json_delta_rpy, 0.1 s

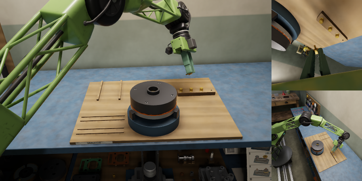R 1004 -176 120, -40 -49 -77, 91 -13 -39, 13. Base. Camera 218 -441 538, 71 48 -51, 54 -84 -4

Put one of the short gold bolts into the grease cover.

{"arm": {"position": {"x": -13.1, "y": 5.7, "z": 6.3}, "rotation": {"roll": -6.4, "pitch": -0.6, "yaw": -1.2}, "grip": 0.00}}
